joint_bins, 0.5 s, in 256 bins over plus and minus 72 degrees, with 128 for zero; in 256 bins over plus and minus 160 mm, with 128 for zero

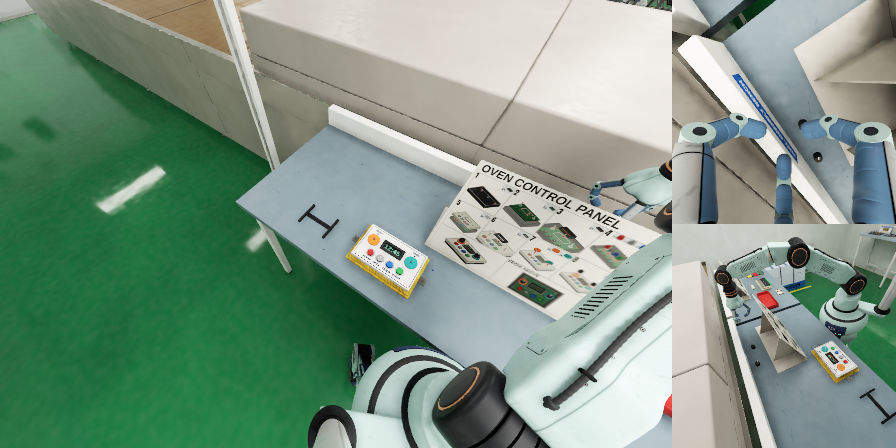R joints 45 51 50 5 75 -136, 466 -464 1027, 0 1 -100, 0 100 1, 42, tips 0 -29 133, 25 14 133, -25 14 133. Torso joints 300. Base. Camera 38 219 1536, 51 6 -86, 12 -99 0

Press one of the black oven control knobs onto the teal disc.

127 137 138 129 109 127 74 128 128 128 128 128 128 128 128 128 128 128 128 128
